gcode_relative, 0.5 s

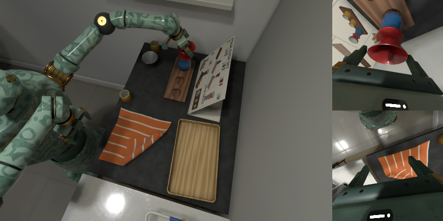R 345 53 205, 0 0 -100, 0 100 0, 110. L 599 683 182, 34 34 -87, -71 71 0, 110. Base. Camera 791 -39 925, -18 39 -90, 92 38 -2

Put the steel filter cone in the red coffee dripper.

T2 G91 G1 X-24.7 Y-5.8 Z52.5 A0.2 B-0.4 C0.0 S109.8
